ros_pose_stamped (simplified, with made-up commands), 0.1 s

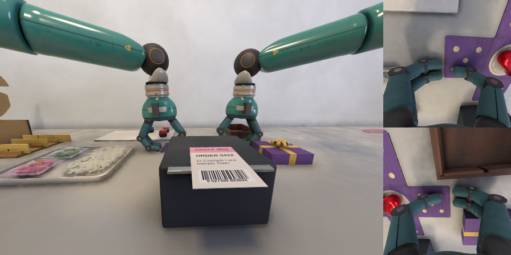R 519 -230 0, 1 5 -100, -19 -98 -5, 18, tips 0 -18 129, 12 17 130, -12 17 130. L 528 -9 -1, -1 -6 -100, -20 -98 6, 16, tips 0 17 128, 12 -16 129, -12 -15 129. Base. Camera 179 -18 138, 96 -19 -21, -20 -98 0
right_pose: {position: {x: 0.5194, y: -0.2303, z: -0.0002}, orientation: {x: -0.995, y: 0.097, z: -0.005, w: 0.026}}
right_gripper: {position: 0.0179}
right_thumb: {thumb_x: 0.0000, thumb_y: -0.0178, thumb_z: 0.1293}
right_index: {index_x: 0.0115, index_y: 0.0171, index_z: 0.1303}
right_middle: {middle_x: -0.0115, middle_y: 0.0171, middle_z: 0.1302}
left_pose: {position: {x: 0.5279, y: -0.0094, z: -0.0012}, orientation: {x: 0.995, y: -0.099, z: -0.002, w: 0.029}}
left_gripper: {position: 0.0155}
left_thumb: {thumb_x: 0.0000, thumb_y: 0.0174, thumb_z: 0.1284}
left_index: {index_x: 0.0115, index_y: -0.0155, index_z: 0.1293}
left_middle: {middle_x: -0.0115, middle_y: -0.0149, middle_z: 0.1293}
base: {forward: 0.0000, left: 0.0000, turn_left: 0.000}

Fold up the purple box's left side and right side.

right_pose: {position: {x: 0.5204, y: -0.2253, z: -0.0012}, orientation: {x: -0.995, y: 0.097, z: -0.004, w: 0.026}}
right_gripper: {position: 0.0183}
right_thumb: {thumb_x: 0.0000, thumb_y: -0.0182, thumb_z: 0.1297}
right_index: {index_x: 0.0115, index_y: 0.0172, index_z: 0.1303}
right_middle: {middle_x: -0.0115, middle_y: 0.0172, middle_z: 0.1303}
left_pose: {position: {x: 0.5268, y: -0.0143, z: -0.0022}, orientation: {x: 0.995, y: -0.099, z: -0.003, w: 0.029}}
left_gripper: {position: 0.0187}
left_thumb: {thumb_x: 0.0000, thumb_y: 0.0183, thumb_z: 0.1295}
left_index: {index_x: 0.0115, index_y: -0.0175, index_z: 0.1313}
left_middle: {middle_x: -0.0115, middle_y: -0.0179, middle_z: 0.1313}
base: {forward: 0.0000, left: 0.0001, turn_left: 0.000}
